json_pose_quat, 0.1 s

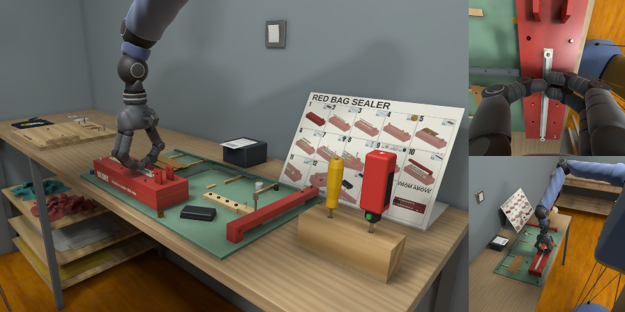R 568 -13 84, 0 0 -100, -98 -19 0, 0, tips 0 -12 159, 15 9 160, -15 9 160. Camera 260 -917 406, 54 79 -30, 82 -57 0
{"arm": {"position": [0.568, -0.013, 0.084], "rotation": [0.001, -0.773, 0.634, -0.001], "gripper": 0.000, "thumb": [0.000, -0.012, 0.159], "index": [0.015, 0.009, 0.160], "middle": [-0.015, 0.009, 0.160]}}

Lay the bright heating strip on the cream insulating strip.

{"arm": {"position": [0.567, -0.012, 0.080], "thumb": [0.000, -0.009, 0.157], "index": [0.015, 0.008, 0.159], "middle": [-0.015, 0.007, 0.158]}}
